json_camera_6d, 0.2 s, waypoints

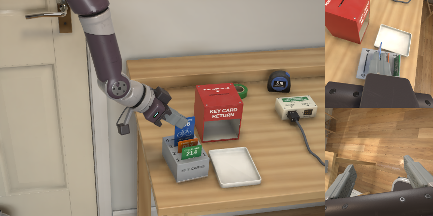R -670 57 1073, 59 80 14, -78 60 -17, 94. L 47 34 1385, 71 41 57, 31 54 -78, 1. Camera 959, 2 -82 -57
{"right": {"position": [-0.670, 0.057, 1.073], "rotation": [0.216, 0.007, -0.976, -0.781, 0.601, -0.169], "gripper": 0.094}, "left": {"position": [0.047, 0.034, 1.385], "rotation": [0.629, -0.733, -0.258, 0.311, 0.542, -0.781], "gripper": 0.001}}

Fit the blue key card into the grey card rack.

{"right": {"position": [-0.670, 0.057, 1.073], "rotation": [0.216, 0.007, -0.976, -0.781, 0.601, -0.168], "gripper": 0.094}, "left": {"position": [0.046, 0.039, 1.387], "rotation": [0.629, -0.733, -0.258, 0.311, 0.542, -0.781], "gripper": 0.000}}
